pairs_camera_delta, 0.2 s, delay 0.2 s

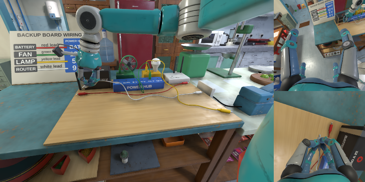R -191 -32 441, -29 81 52, 34 -42 84, 4, tips 0 -5 121, 9 0 124, 0 13 122, -13 0 122. L -448 -68 -212, -15 4 99, 82 -56 15, 126, tips 0 73 123, 73 0 123, 0 -73 123, -73 0 123. Base. Head -44 28. Camera 270, 0 -88 -47

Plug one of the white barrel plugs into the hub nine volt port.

R: position x=+36 y=-35 z=+4 rotation rx=+10.7 ry=-8.2 rz=-10.6 grip=-4 thumb thumb_x=+0 thumb_y=-2 thumb_z=+1 index index_x=-9 index_y=+0 index_z=-5 middle middle_x=+0 middle_y=-34 middle_z=-30 ring ring_x=+33 ring_y=+0 ring_z=-29 | L: position x=+0 y=+0 z=+0 | base forward=+0 left=+0 turn_left=+0.0 | head pan=+0.2 tilt=+0.0
